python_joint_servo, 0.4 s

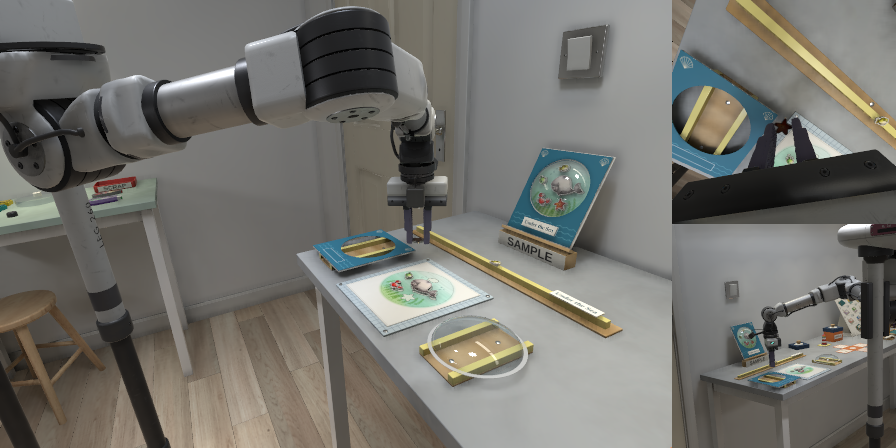R joints 20 100 -105 95 -82 74 1, 727 229 52, 1 0 -100, 95 -32 1, 23. Torso joints 655. Base. Camera 564 -495 357, 0 94 -34, 100 -3 -8
arm.servo_j([0.356, 1.747, -1.838, 1.665, -1.425, 1.285, 0.017])
arm.gripper.move(0.023)
torso.move(0.655)
base.move(0.000, 0.000, 0.000)

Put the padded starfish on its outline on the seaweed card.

arm.servo_j([0.606, 1.792, -1.842, 1.890, -1.438, 1.244, 0.063])
arm.gripper.move(0.020)
